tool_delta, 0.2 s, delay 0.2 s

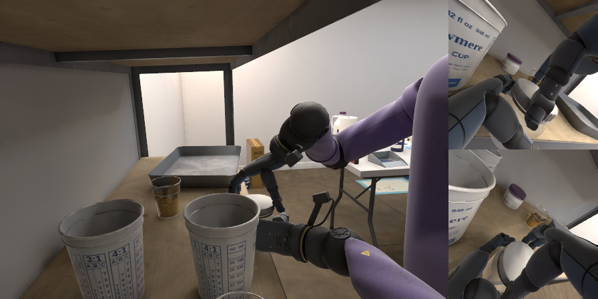R 59 253 528, 0 100 1, -88 -1 48, 83, tips 17 -11 104, 26 92 107, 7 92 107. L 60 296 532, -13 24 96, 99 0 13, 83, tips 17 19 99, 26 -100 102, 7 -100 102. Camera 339, -1 25 97, 100 4 0

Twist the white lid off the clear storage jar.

R501502500500500500478t500510501i500486500m500486500 L500498501500500500497t500490506i500513505m500513505
